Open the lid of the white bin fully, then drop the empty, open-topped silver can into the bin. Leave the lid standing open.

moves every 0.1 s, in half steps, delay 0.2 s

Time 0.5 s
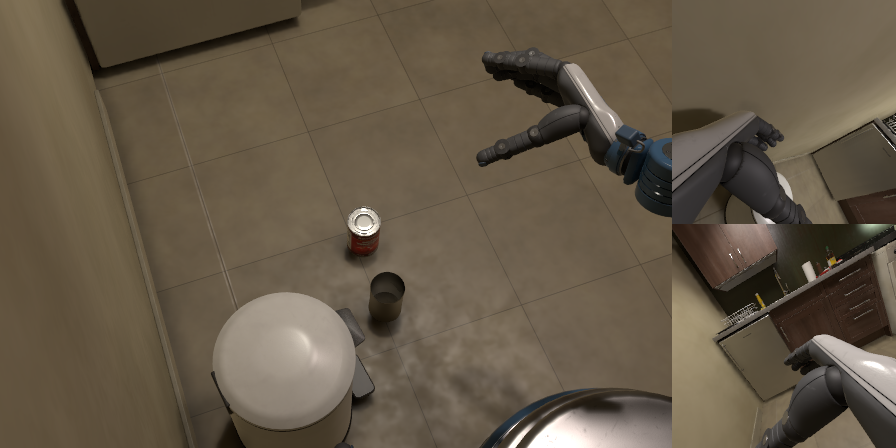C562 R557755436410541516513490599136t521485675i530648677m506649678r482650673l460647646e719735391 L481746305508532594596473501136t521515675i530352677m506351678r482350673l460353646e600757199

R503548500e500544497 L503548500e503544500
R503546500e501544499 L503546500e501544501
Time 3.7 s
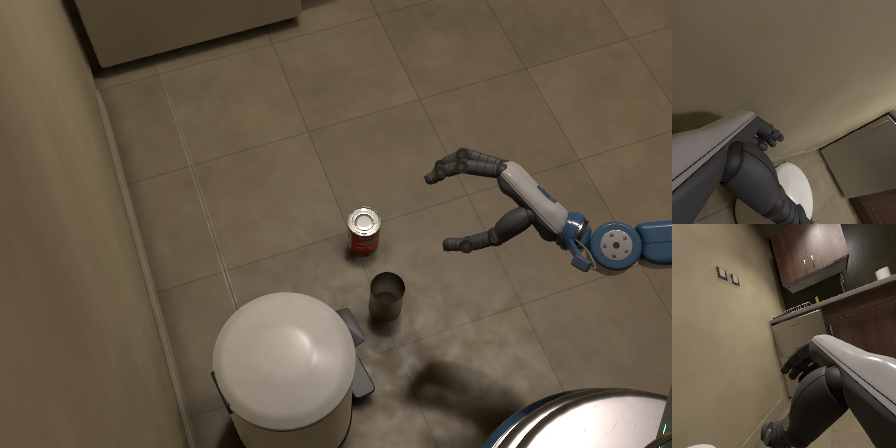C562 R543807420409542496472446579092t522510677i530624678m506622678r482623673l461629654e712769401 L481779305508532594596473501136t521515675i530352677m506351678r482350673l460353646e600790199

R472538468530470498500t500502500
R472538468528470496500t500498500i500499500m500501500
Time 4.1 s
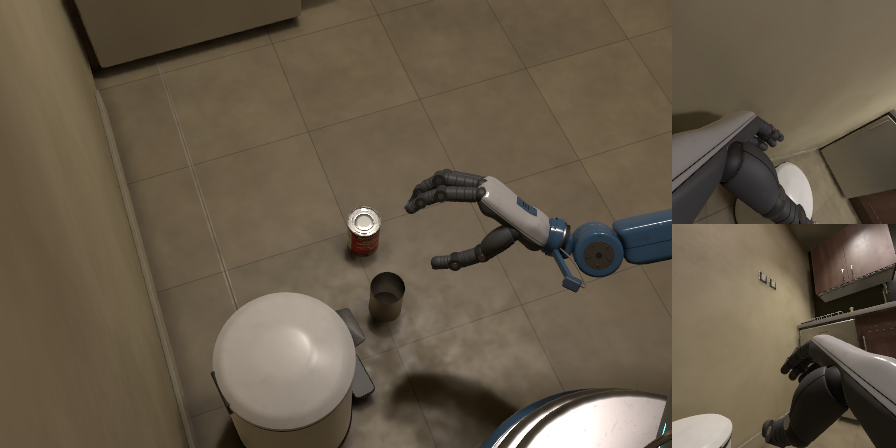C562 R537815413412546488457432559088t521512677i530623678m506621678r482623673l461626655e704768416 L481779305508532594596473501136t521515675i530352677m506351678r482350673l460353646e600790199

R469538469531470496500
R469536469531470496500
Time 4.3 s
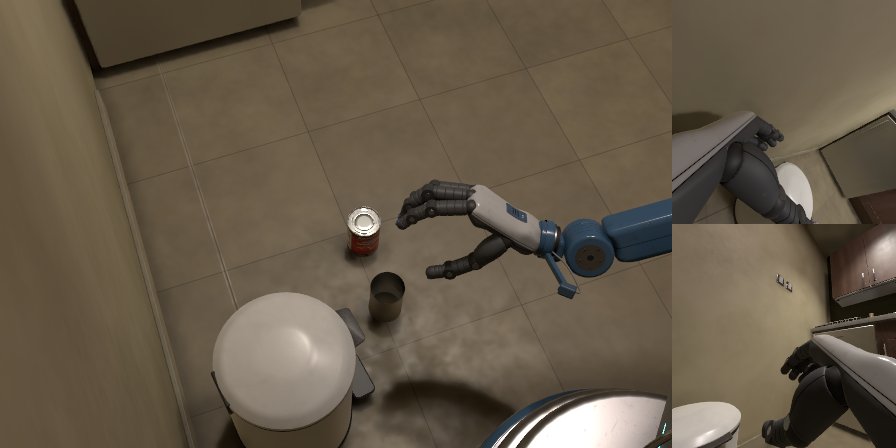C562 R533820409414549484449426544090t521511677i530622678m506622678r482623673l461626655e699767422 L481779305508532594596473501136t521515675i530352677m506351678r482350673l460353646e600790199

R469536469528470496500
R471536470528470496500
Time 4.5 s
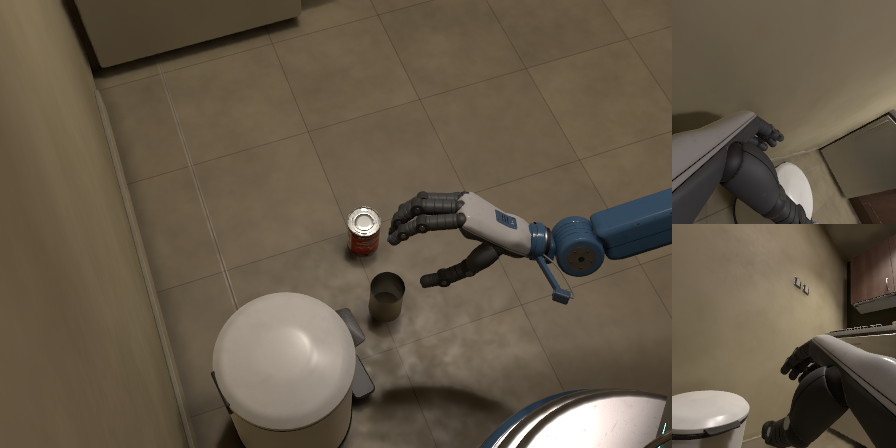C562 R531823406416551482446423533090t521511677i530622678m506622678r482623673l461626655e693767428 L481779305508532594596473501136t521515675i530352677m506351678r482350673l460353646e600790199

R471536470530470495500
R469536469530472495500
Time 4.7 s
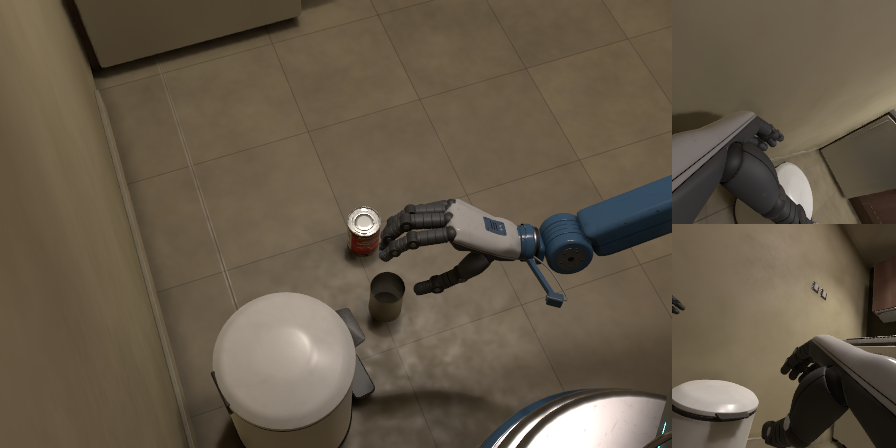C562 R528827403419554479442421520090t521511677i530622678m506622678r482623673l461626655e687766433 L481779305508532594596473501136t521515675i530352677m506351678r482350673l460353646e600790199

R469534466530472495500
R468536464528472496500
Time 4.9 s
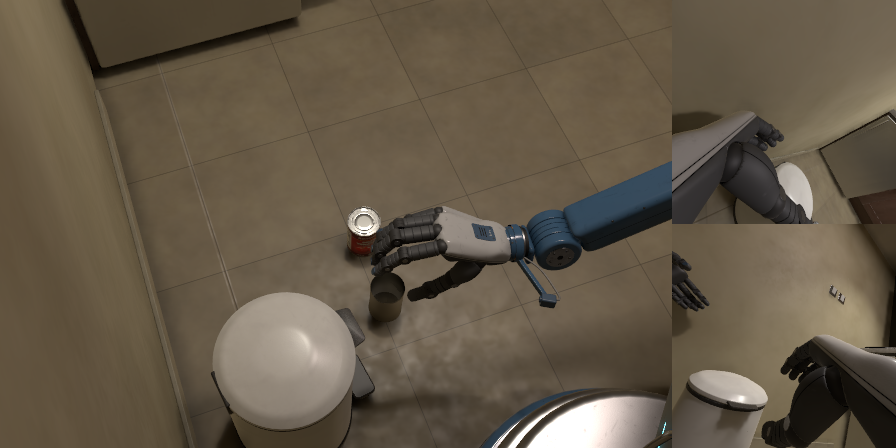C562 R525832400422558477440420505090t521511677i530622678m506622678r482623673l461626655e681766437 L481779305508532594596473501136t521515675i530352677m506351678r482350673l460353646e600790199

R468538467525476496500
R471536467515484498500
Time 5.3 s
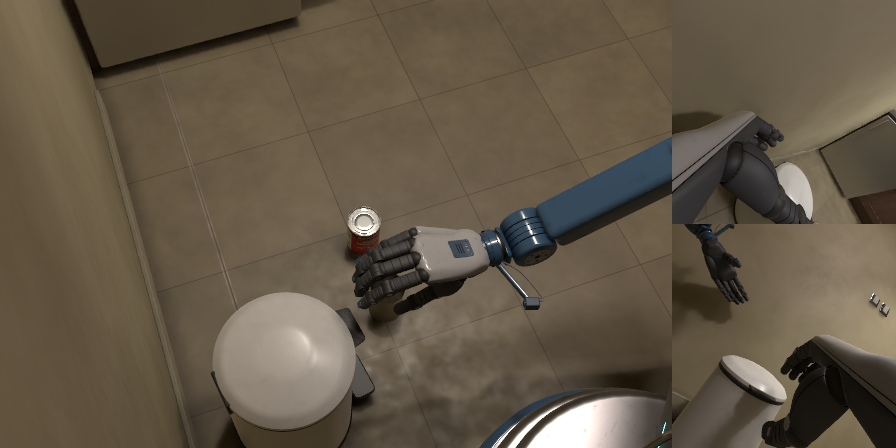C562 R518840392427564476439423480090t521511677i530622678m506622678r482623673l461626655e668767441 L481779305508532594596473501136t521515675i530352677m506351678r482350673l460353646e600790199

hold
hold
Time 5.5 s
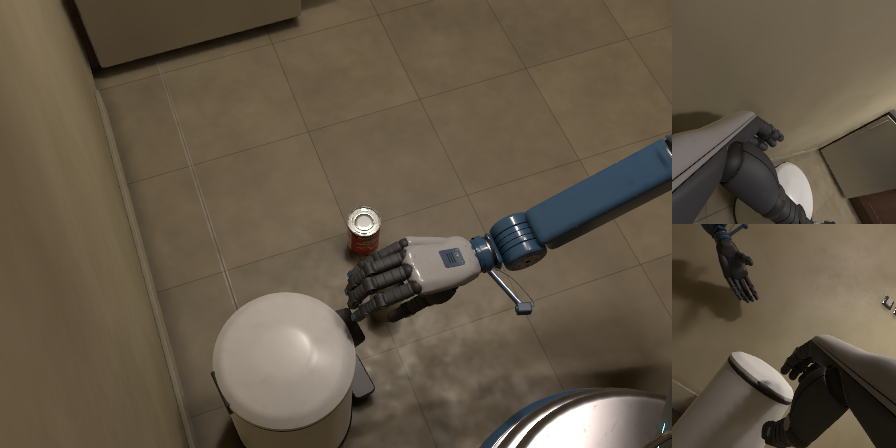C562 R516843390427564476440423478090t521511677i530622678m506622678r482623673l461626655e666769440 L481779305508532594596473501136t521515675i530352677m506351678r482350673l460353646e600789199

hold
hold
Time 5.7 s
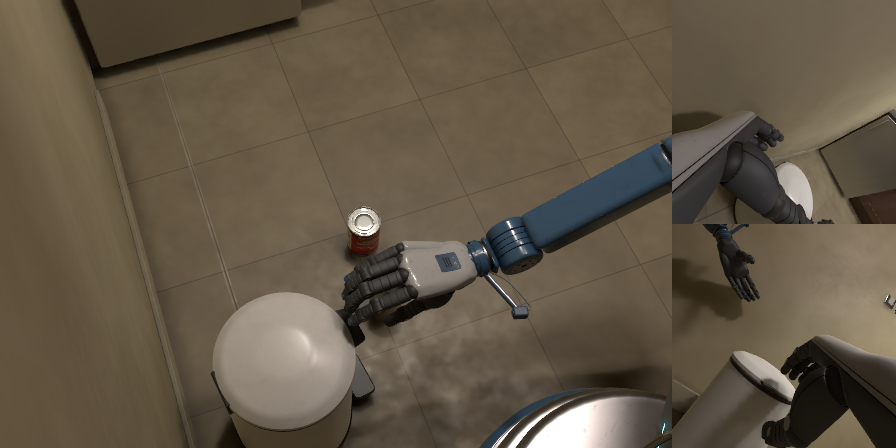C562 R516843389427564475439423479090t521511677i530622678m506622678r482623673l461626655e666768440 L481779305508532594596473501136t521515675i530352677m506351678r482350673l460353646e601789199

hold
hold
R501496499
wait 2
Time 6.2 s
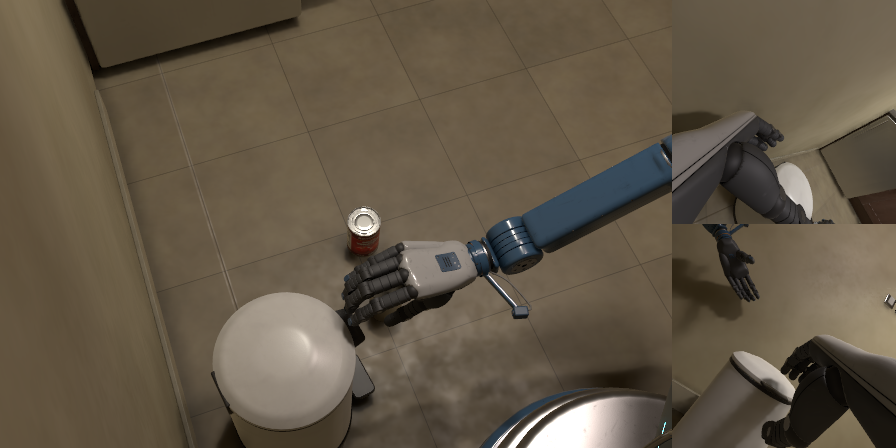C562 R516843389427564475439423479090t521511677i530622678m506622678r482623673l461626655e666768440 L481779305508532594596473501136t521515675i530352677m506351678r482350673l460353646e601789199

R497498500
R480498495
R461496489
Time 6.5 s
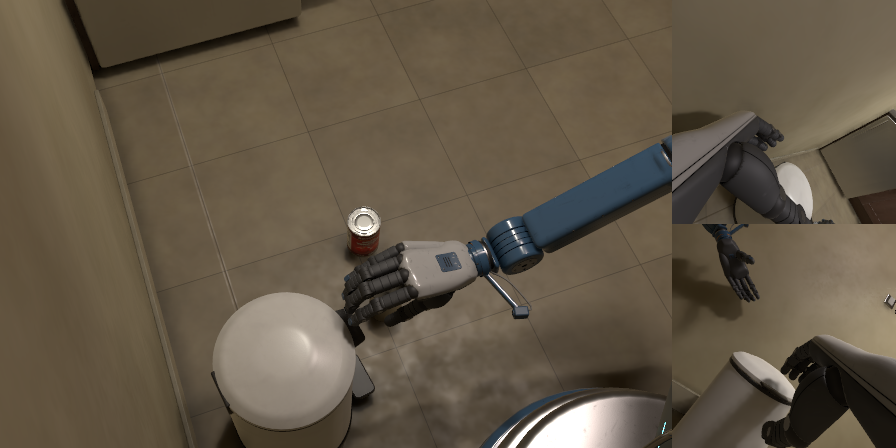C562 R516843389427564475439423479090t521511677i530622678m506622678r482623673l461626655e666768440 L481779305508532594596473501136t521515675i530352677m506351678r482350673l460353646e600789199

R446494482
R443490482
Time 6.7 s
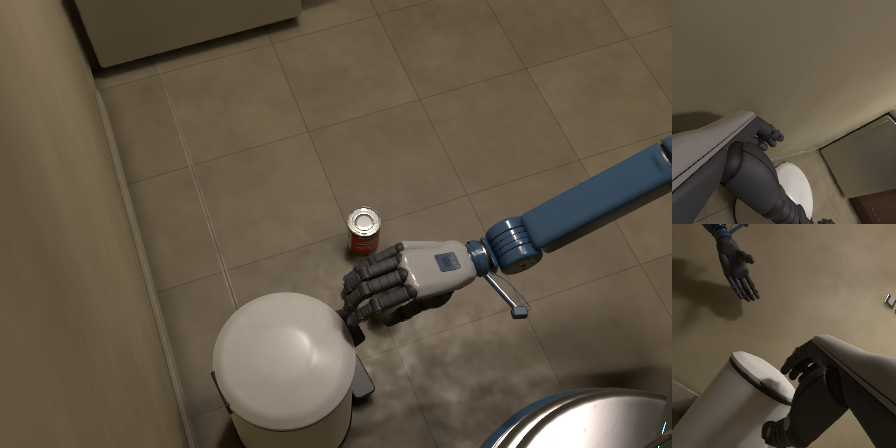C562 R513843389427564475439423479090t521511677i530622678m506622678r482623673l461626655e663770439 L481779305508532594596473501136t521515675i530352677m506351678r482350673l460353646e600789199

R444486481
R453476486
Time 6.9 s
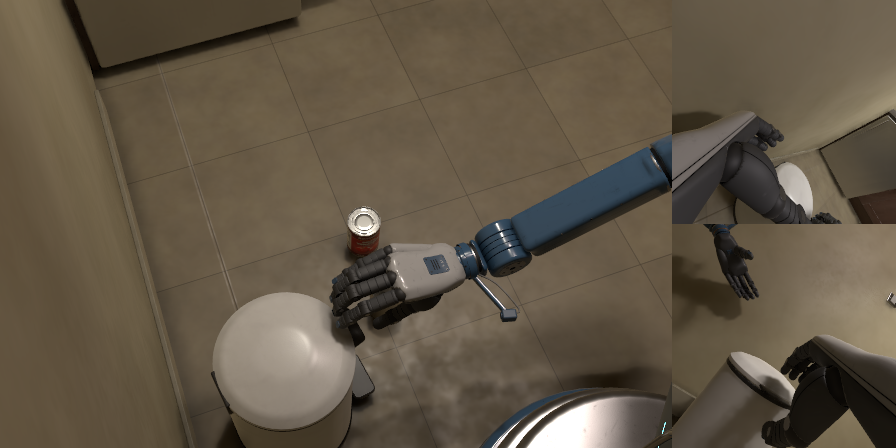C562 R507843387427564475439423479090t521511677i530622678m506622678r482623673l461626655e659772438 L481779305508532594596473501136t521515675i530352677m506351678r482350673l460353646e600789199

R470460491499502501500
R487446496499502504500
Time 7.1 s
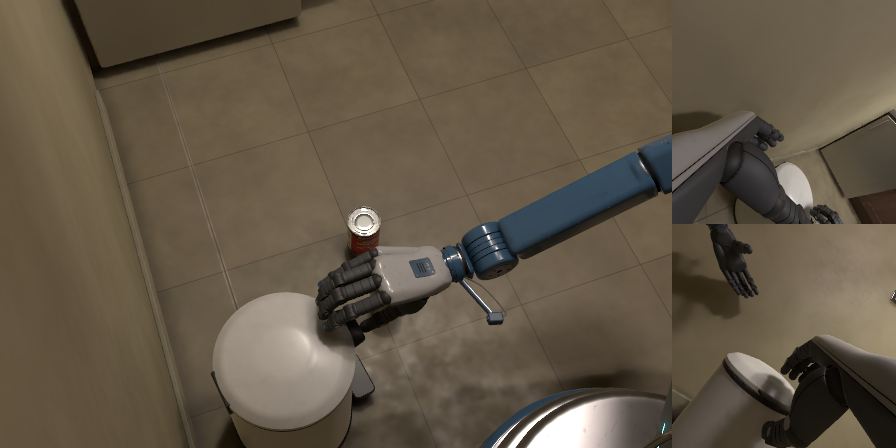C562 R502841385428564475439423479090t521511677i530622678m506622678r482623673l461626655e655774437 L481779305508532594596473501136t521515675i530352677m506351678r482350673l460353646e600789199

R497436497499500504500t500501500
R494426495499500504500
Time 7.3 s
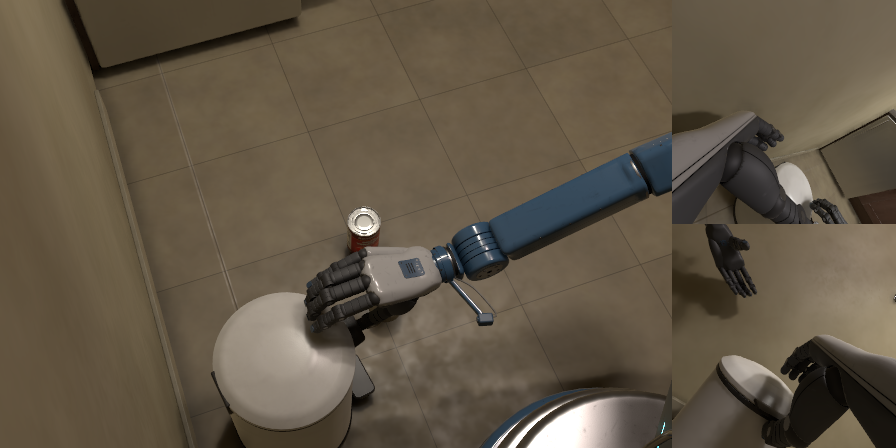C562 R499837384427564475439423479092t521509677i530622678m506622678r482623673l461626655e656773437 L481779305508532594596473501136t521515675i530352677m506351678r482350673l460353646e601789199

R486412492497500506500
R478402485497500509500t500503500
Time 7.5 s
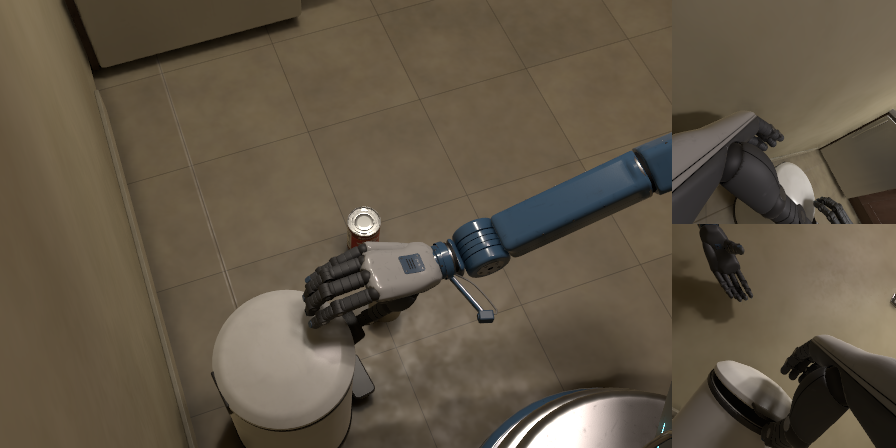C562 R499831384427563475440422479092t521509677i530622678m506622678r482623673l461626655e658772438 L481779305508532594596473501136t521515675i530352677m506351678r482350673l460353646e601789199

R467394483497500509500
R461396477497500509500t501504500
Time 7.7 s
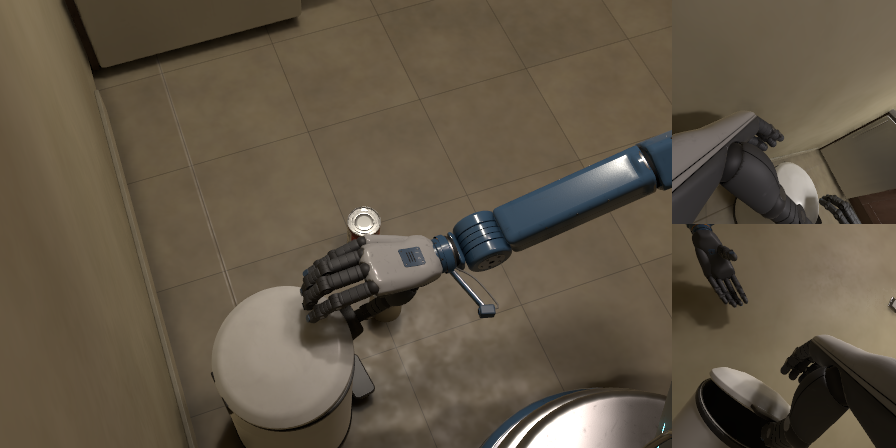C562 R497822383425561475442421480092t521509677i530622678m506622678r482623673l461626655e658772438 L481779305508532594596473501136t521515675i530352677m506351678r482350673l460353646e601789199

R452396475496500510500
R448400471496500510500
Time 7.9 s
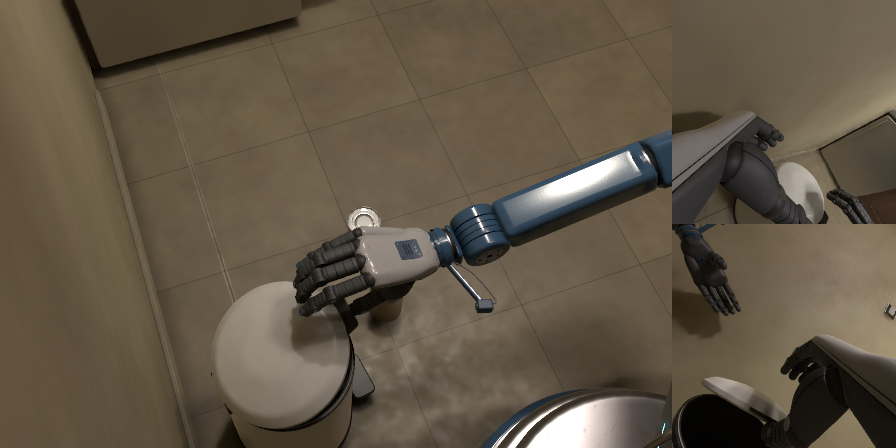C562 R494811381424560474444420481092t521509677i530622678m506622678r482623673l461626655e657773437 L481779305508532594596473501136t521515675i530352677m506351678r482350673l460353646e601789199

R439406468498500511500t501504500
R432412464498500511500
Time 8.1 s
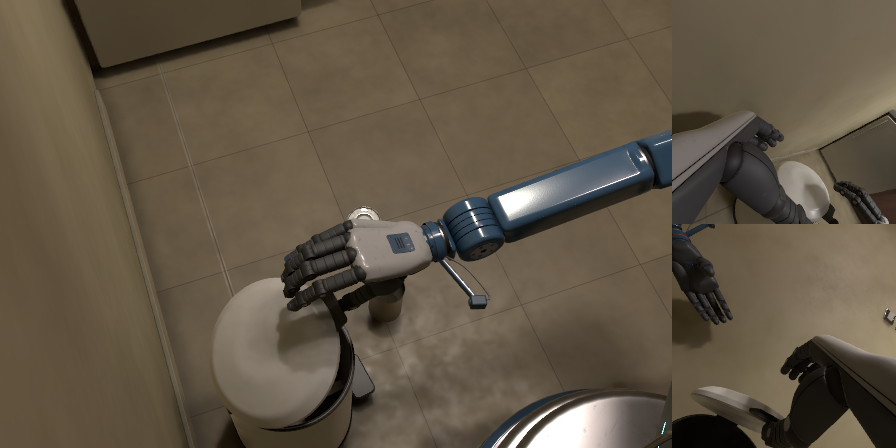C562 R489801379422557473446418481091t521510676i530622678m506622678r482623673l461626655e654775436 L481779305508532594596473501136t521515675i530352677m506351678r482350673l460353646e600789199

R427420461496502510500
R422426457495502512500
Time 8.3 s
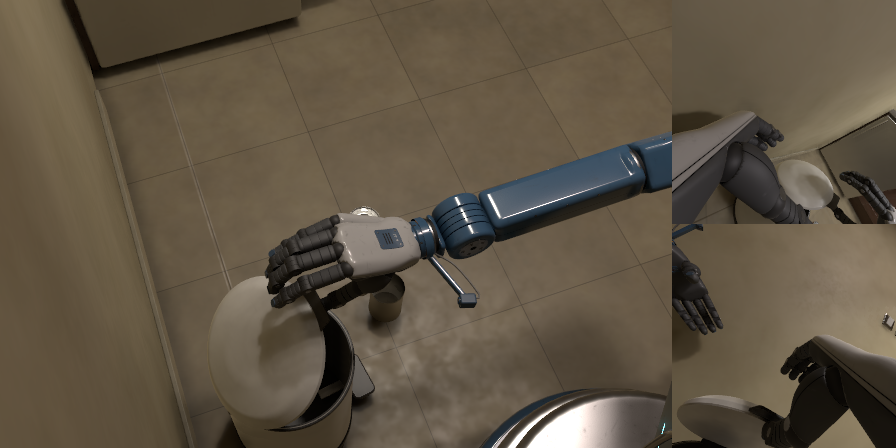C562 R482791375421555473449416482090t522511676i530622678m506622678r482623673l461626655e648778433 L481779305508532594596473501136t521515675i530352677m506351678r482350673l460353646e601789199

R418436456496500510500
R415446456498500511500t500502500
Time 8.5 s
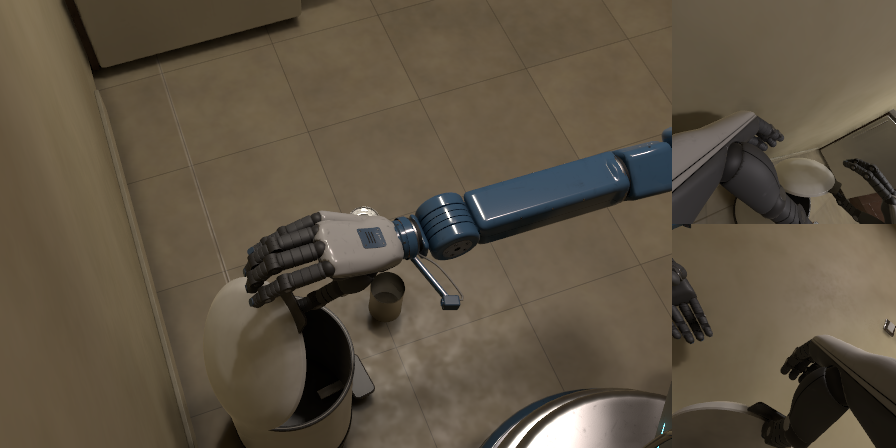C562 R474784371419552472451415483089t522512676i530622678m506622678r482623673l461626655e640781428 L481779305508532594596473501136t521515675i530352677m506351678r482350673l460353646e601789199

R419458457497500509500t500501500
R428472460497502509500
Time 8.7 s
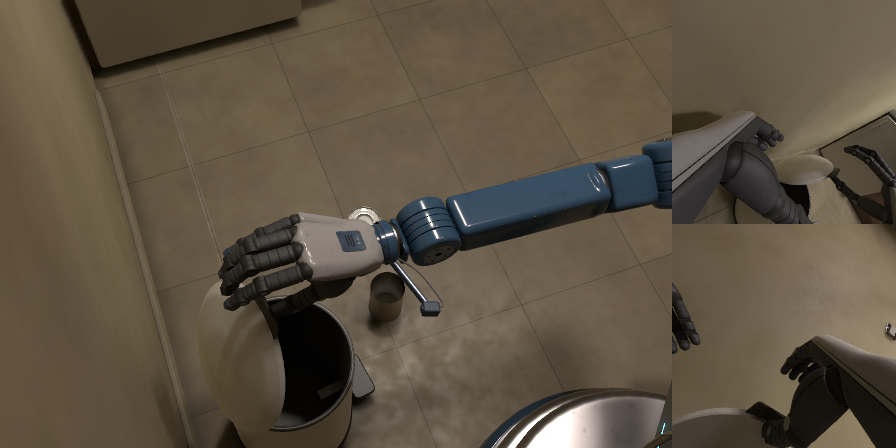C562 R466777367418549471454413484089t522512676i530622678m506622678r482623673l461626655e631783424 L481779305508532594596473501136t521515675i530352677m506351678r482350673l460353646e601789199

R438480467499502507500
R448488471497500506500t500500501
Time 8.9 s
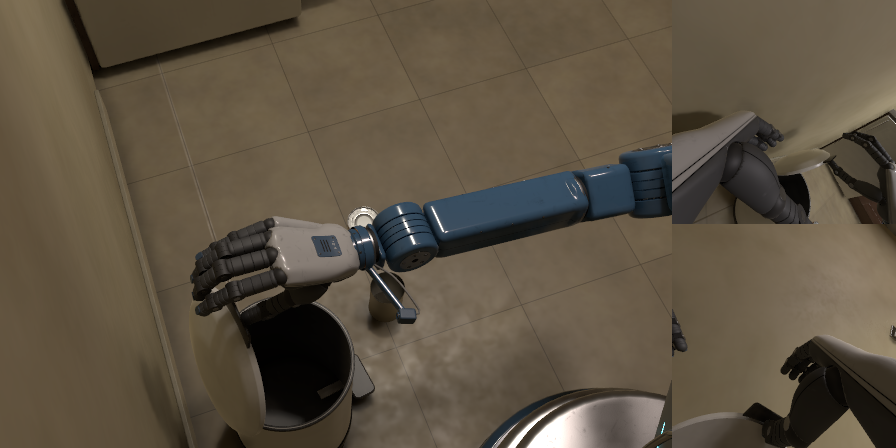C562 R457773363416547471456412485088t522512676i530622678m506622678r482623673l461626655e623784420 L481780305508532594596473501136t521515675i530352677m506351678r482350673l460353646e601789199

R452492475499500504500
R455496477t500499500
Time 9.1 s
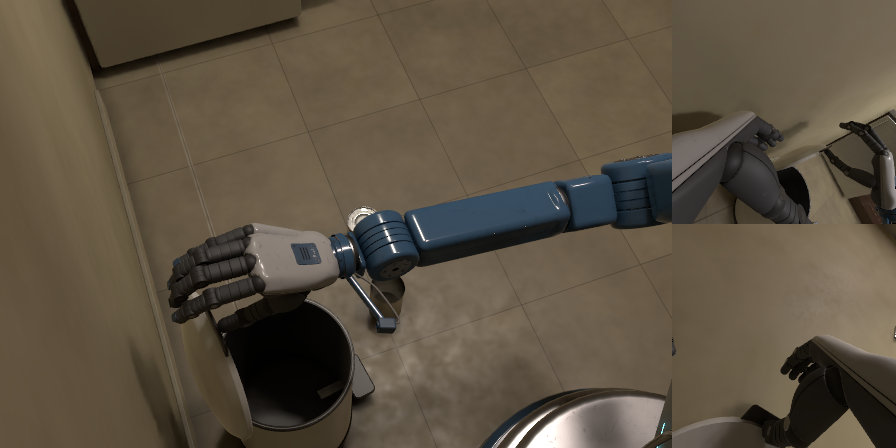C562 R451771359415545471458410485088t522512676i530622678m506622678r482623673l461626655e617785417 L481780305508532594596473501136t521515675i530352677m506351678r482350673l460353646e601789199

R460498479500502503500
R468496484
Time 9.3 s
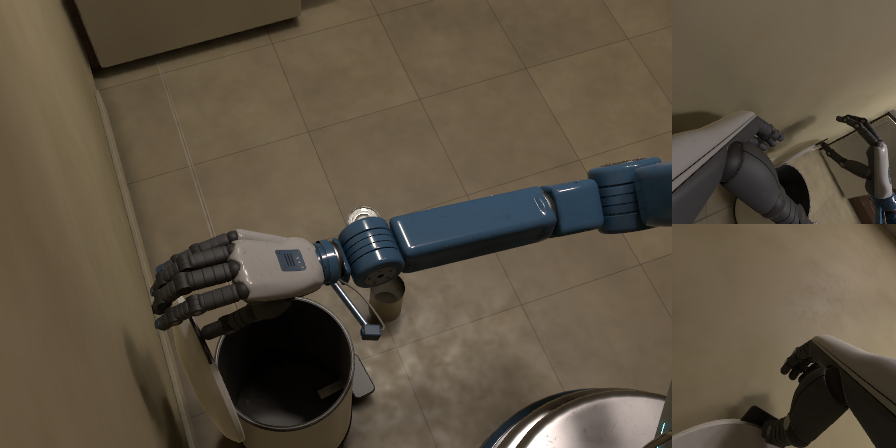C562 R446771357415543470459410486089t521512677i530622678m506622678r482623673l461626655e612785415 L481780305508532594596473501136t521515675i530352677m506351678r482350673l460353646e601789199

R483496489
hold
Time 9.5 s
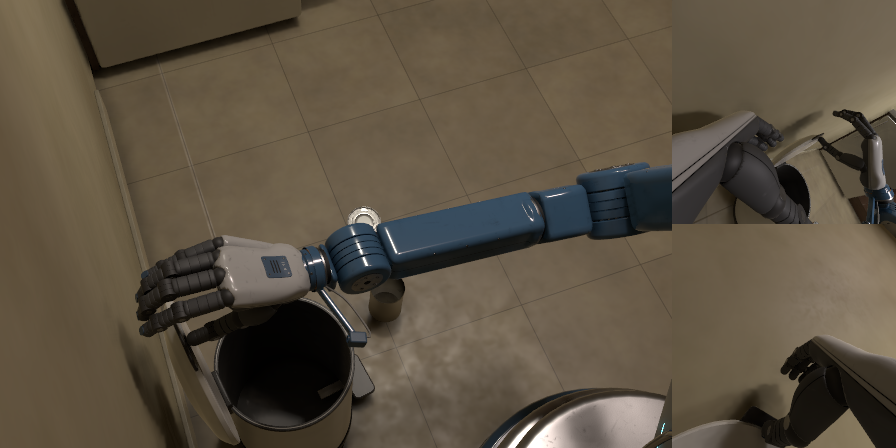C562 R442770354414543471460410486091t521510677i530622678m506622678r482623673l461626655e608785413 L481780305508532594596473501136t521515675i530352677m506351678r482350673l460353646e601789199

R499500499499500501500 L501498501
hold
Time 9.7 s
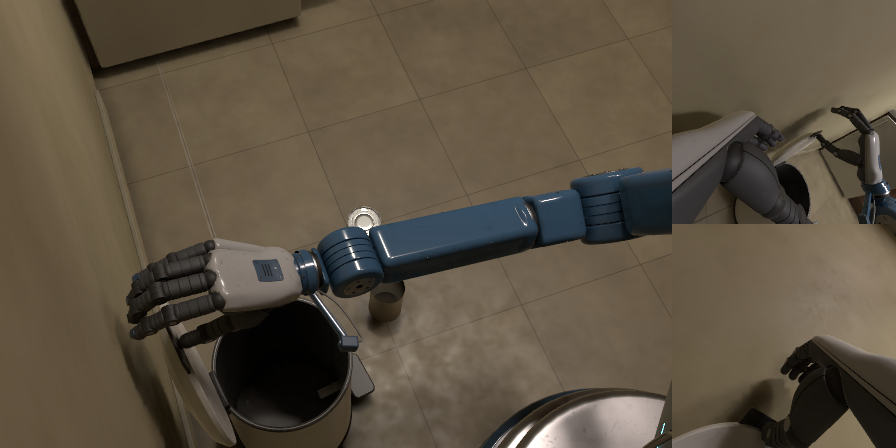C562 R440770354415543471459410485092t521509676i530622678m506622678r482623673l461626655e608785412 L481779305508532594596473501136t521515675i530352677m506351678r482350673l460353646e601789199

Rt501503500
R510500504t501498500i500504500m500504500r500504500l500504499
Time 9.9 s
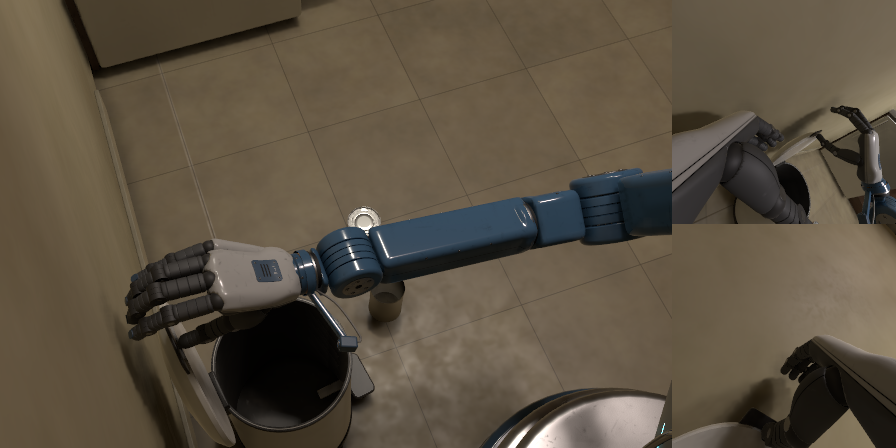C562 R440770354415543471459410486092t521509676i530622678m506622678r482623673l461626655e607785412 L481779305508532594596473501136t521515675i530352677m506351678r482350673l460353646e601789199

R529498513t502494500i500508500m500508500r500508500l500507498
R553506531t502489500i500510500m500510500r500510500l500508497
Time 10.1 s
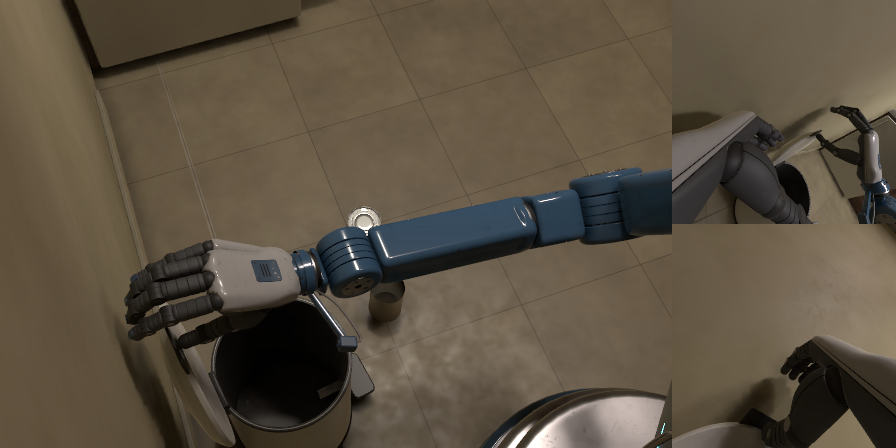C562 R440770354415543471459410486092t521509676i530622678m506622678r482623673l461626655e608785412 L481780305508532594596473501136t521515675i530352677m506351678r482350673l460353646e601789199

R572522548t501491500
R580538561499502499500t499496500
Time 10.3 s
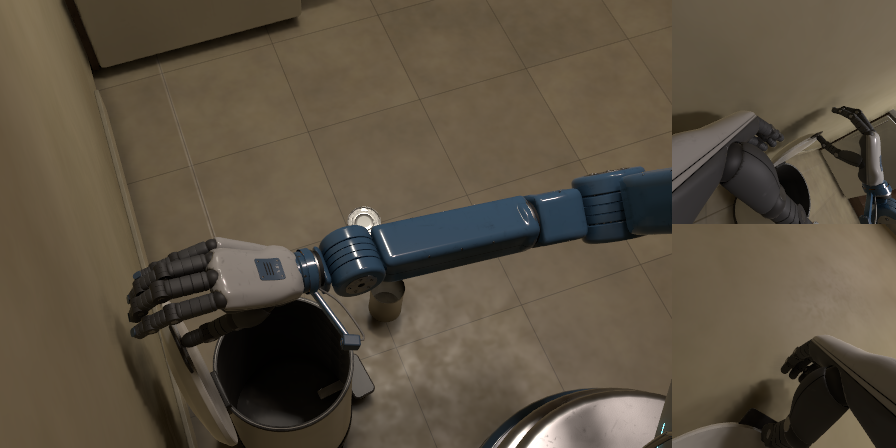C562 R444770355415543471459410486102t522505676i530628678m506628678r482629673l461631653e613785414 L481780305508532594596473501136t521515675i530352677m506351678r482350673l460353646e601789199

R579552562500504492500t499500500
R573562560502506486500
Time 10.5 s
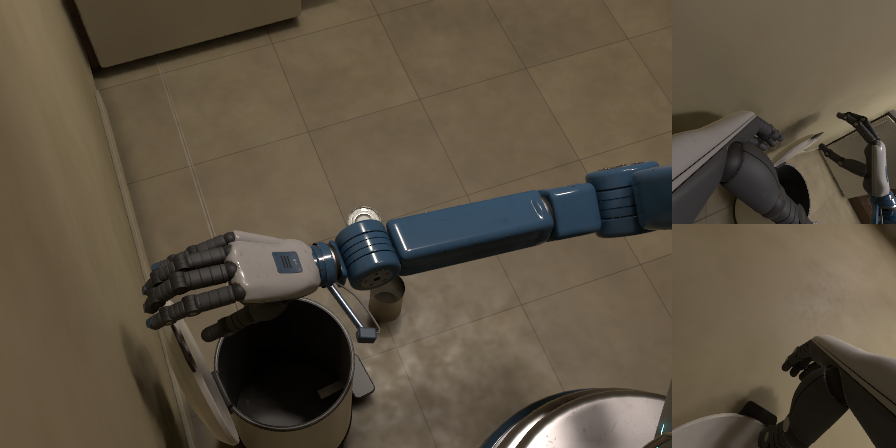C562 R451773361414543471459410486113t522499676i530632678m506633678r482633673l461633653e621785419 L481780305508532594596473501136t521515675i530352677m506351678r482350673l460353646e601789199

R569568558502506483500 L501498499
R566572559502508483500
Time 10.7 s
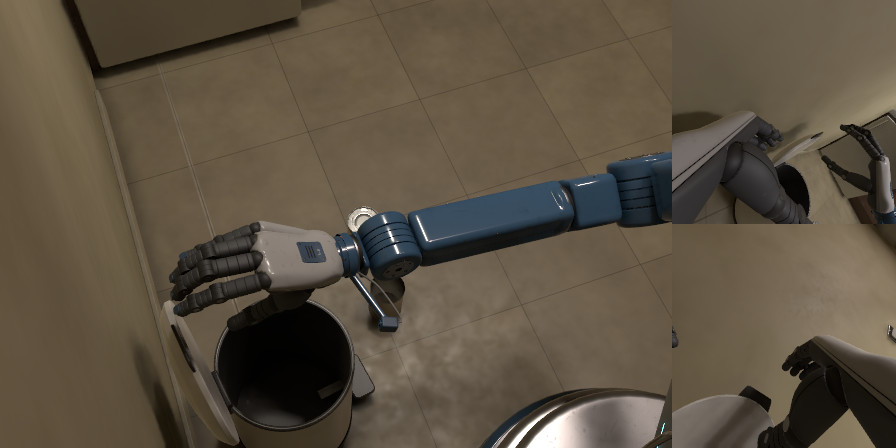C562 R459779367415546473456411487112t521499676i530633678m506633678r482634673l461633653e630785421 L481779305508532594596473501136t521515675i530352677m506351678r482350673l460353646e601789199

R562578560502508483500
R559580557502508483500
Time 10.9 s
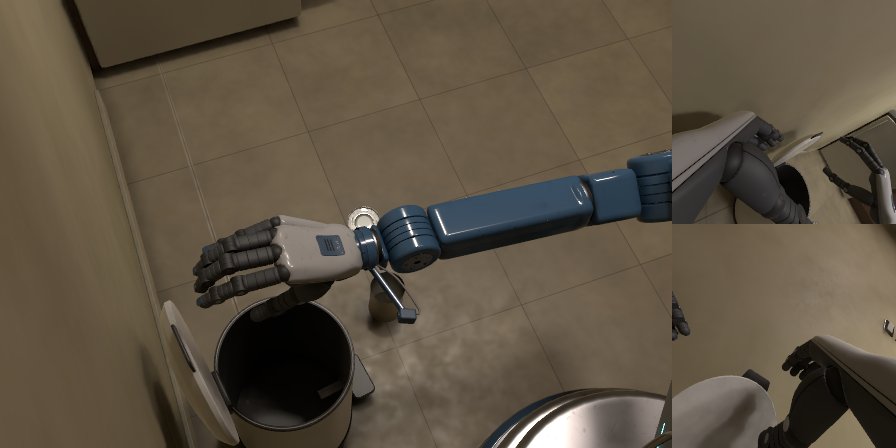C562 R465786373418551475451414487112t521499676i530633678m506633678r482634673l461633653e638784423 L481779305508532594596473501136t521515675i530352677m506351678r482350673l460353646e601789199

R557580556504508481500
R557580553504510481500
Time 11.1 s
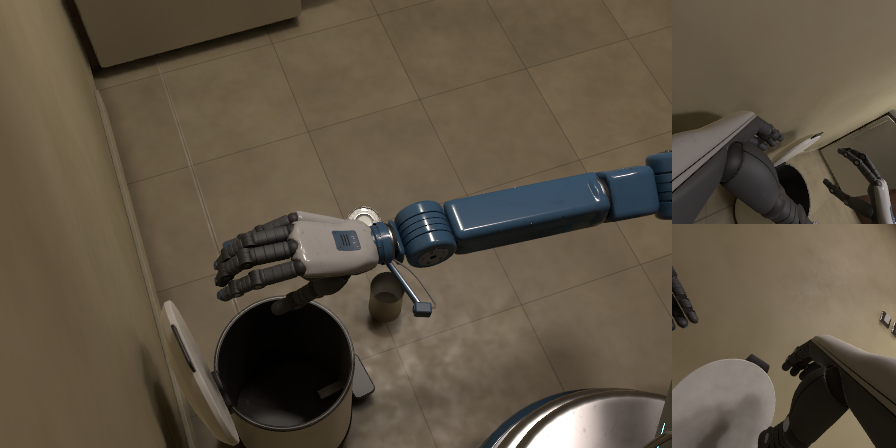C562 R471794379420556478445417488112t521499676i530633678m506633678r482634673l461633653e644784424 L481779305508532594596473501136t521515675i530352677m506351678r482350673l460353646e601789199

R556580555505510483500
R554582553504508481500
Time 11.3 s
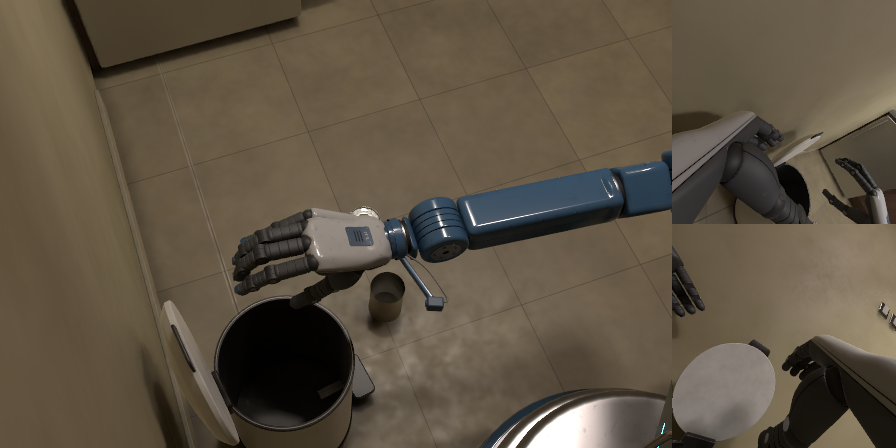C562 R479805386424562482439422489112t521499676i530633678m506633678r482634673l461633653e650783424 L481779305508532594596473501136t521515675i530352677m506351678r482350673l460353646e601789199

R554582553504508481500
R556582552504508481500
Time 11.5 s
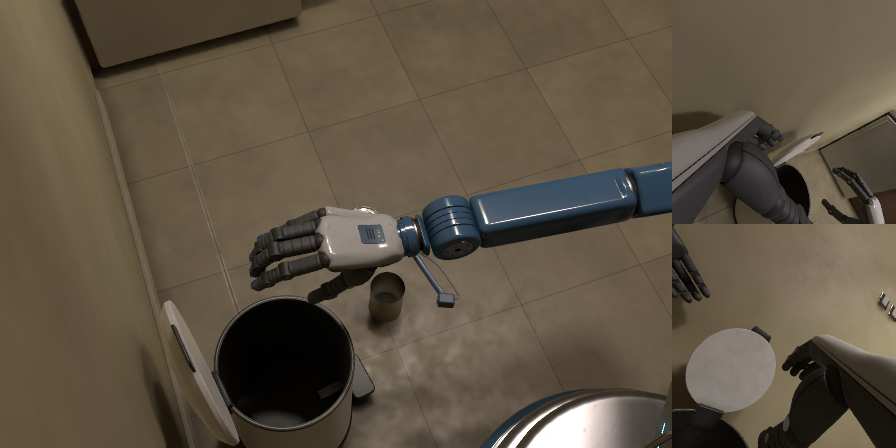C562 R483812391426566484435425490112t521499676i530633678m506633678r482634673l461633653e656782425 L481779305508532594596473501136t521515675i530352677m506351678r482350673l460353646e601789199

R556582552505508483500
R553580552504510484500
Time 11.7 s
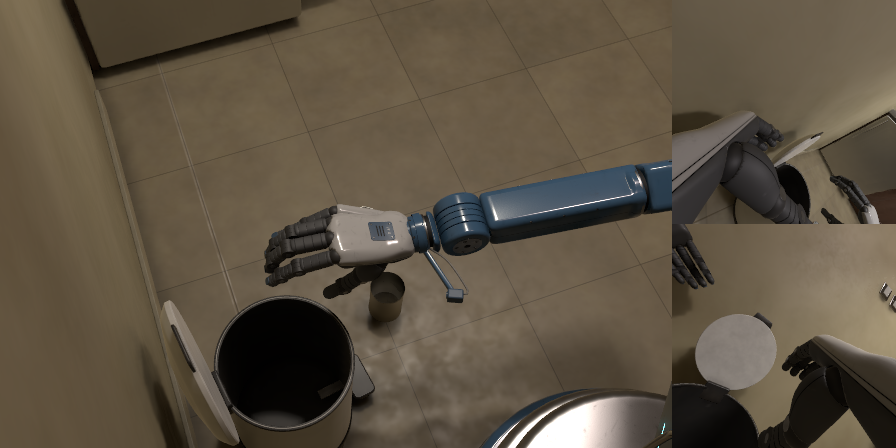C562 R489821396430570486430429491112t521499676i530633678m506633678r482634673l461633653e660781425 L481779305508532594596473501136t521515675i530352677m506351678r482350673l460353646e601789199

R551582551502510483500
R554584550504508481500
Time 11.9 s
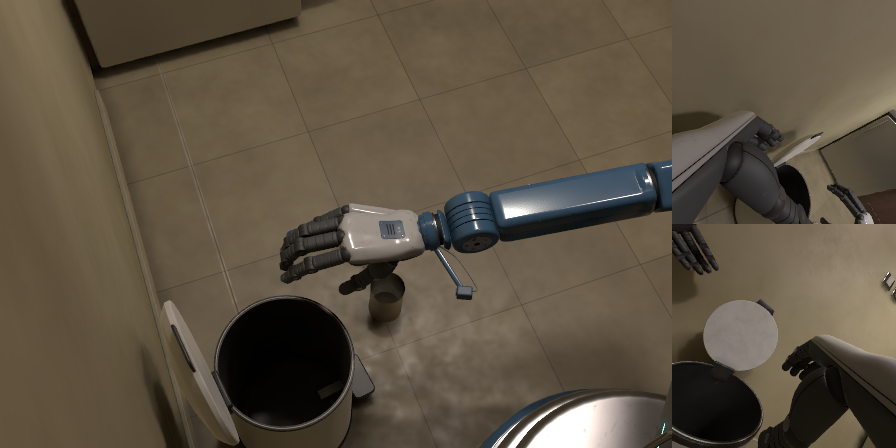C562 R494829401434574489426433492112t521499676i530633678m506633678r482634673l461633653e664781425 L481779305508532594596473501136t521515675i530352677m506351678r482350673l460353646e601789199

R553582552504508481500
R555584549504508481500
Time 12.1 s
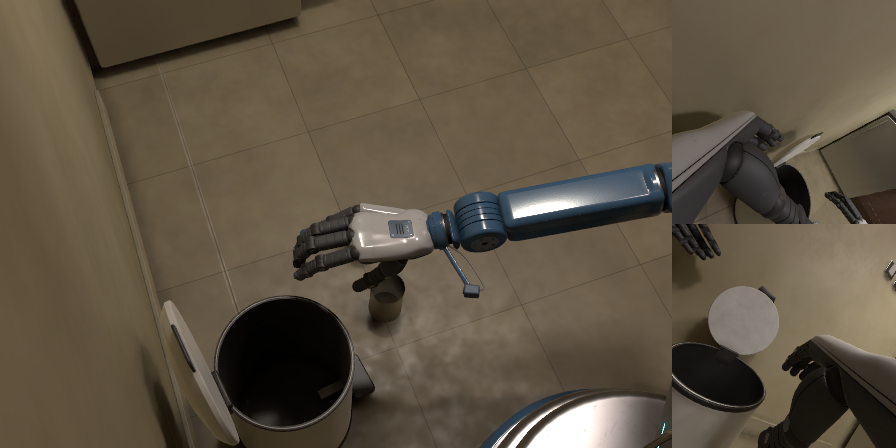C562 R499838407438578492422437495112t521499676i530633678m506633678r482634673l461633653e667780425 L481779305508532594596473501136t521515675i530352677m506351678r482350673l460353646e601789199

R554584548504510481500
R554584548504510481500
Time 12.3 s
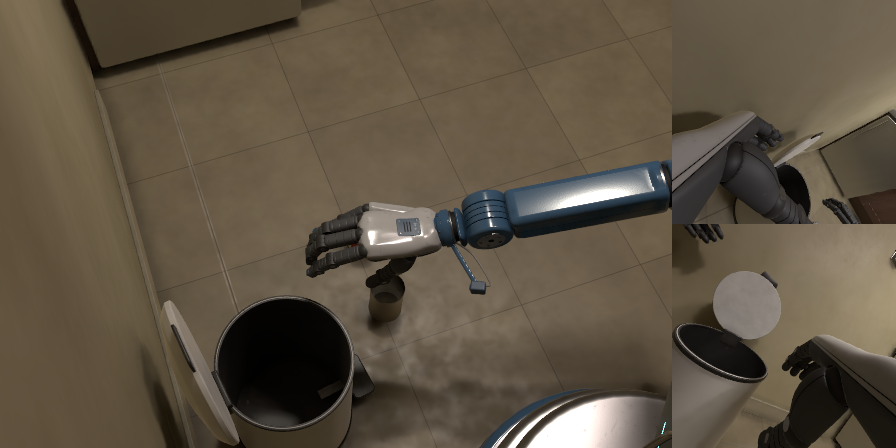C562 R507849413444583494417444497112t521499676i530633678m506633678r482634673l461633653e669779426 L481779305508532594596473501136t521515675i530352677m506351678r482350673l460353646e601789199

R554586545504508481500
R551584548504508484500
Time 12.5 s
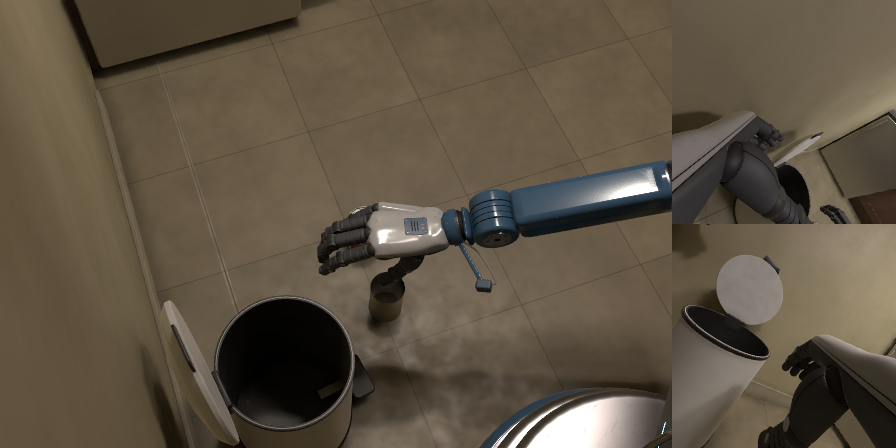C562 R511856417448585496415448498112t521499676i530633678m506633678r482634673l461633653e671779425 L481779305508532594596473501136t521515675i530352677m506351678r482350673l460353646e601789199

R551586545504508484500
R548590539504506487500
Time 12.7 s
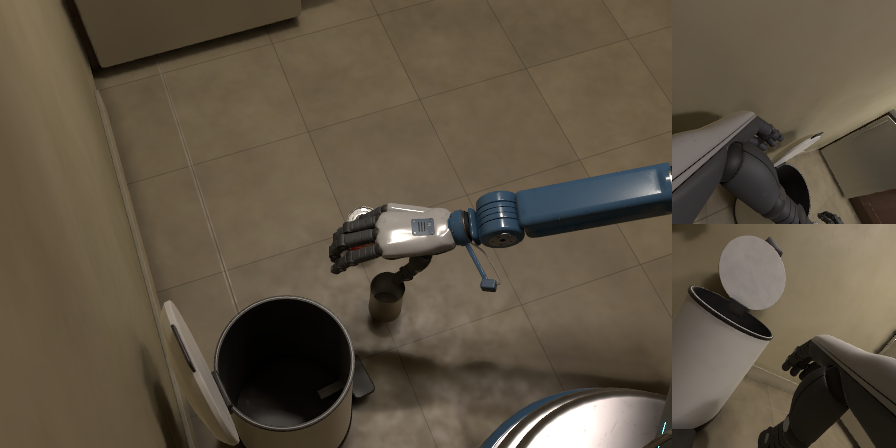C562 R517865422453588498412453500112t521499676i530633678m506633678r482634673l461633653e671779425 L481779305508532594596473501136t521515675i530352677m506351678r482350673l460353646e601789199

R545592534503504491500
R536582528 L500498500
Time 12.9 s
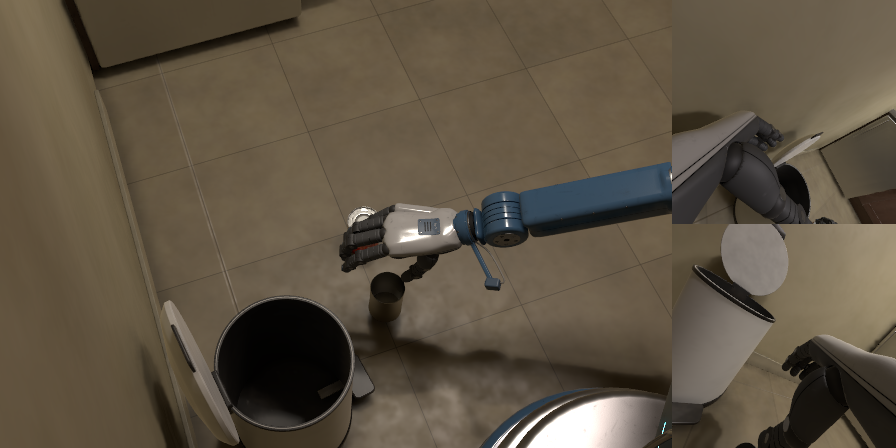C562 R522874427457591500410457502112t521499676i530633678m506633678r482634673l461633653e671779425 L481779305508532594596473501136t521515675i530352677m506351678r482350673l460353646e601789199

R523566519e471498517
R510540510e475500512
